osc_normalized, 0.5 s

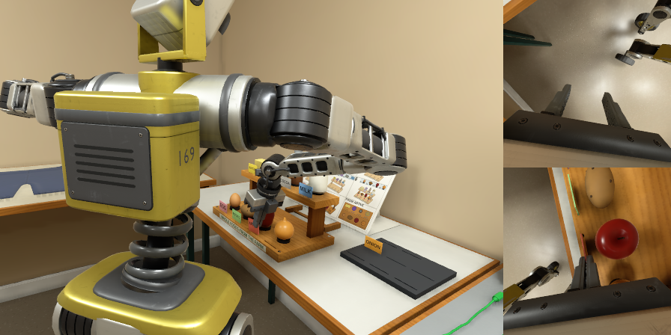R 424 -56 68, 23 27 -93, 76 -65 0, 1. L 360 311 143, 0 0 -100, -98 -19 0, 59. Base. Camera -445 -295 462, 93 28 -24, 30 -95 3

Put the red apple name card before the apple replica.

[0.033, 0.038, -0.005, 0.000, 0.000, 0.000, 1.00, 0.000, 0.000, 0.000, 0.000, 0.000, 0.000, -0.07, 0.000, 0.000, 0.000]
